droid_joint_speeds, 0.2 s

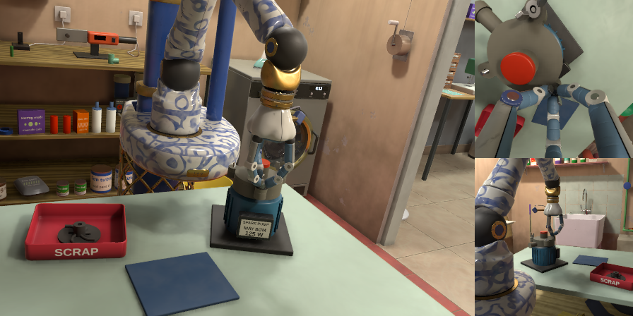R joints 3 29 16 93 -10 60 15, 543 74 151, 1 -1 -100, 100 2 1, 8, tips 0 -12 145, 12 7 145, -9 4 144. Torso joints 515. Base. Camera 1257 -263 486, -87 34 -35, 31 94 14

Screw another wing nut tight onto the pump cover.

[-0.30, -0.05, -0.41, 0.02, 0.24, -0.02, 1.70, 1.00, 0.000, -0.005, 0.002, 0.007, 0.003, 0.006, -0.009, 0.007, 0.004, 0.000, 0.000, 0.000, 0.00]
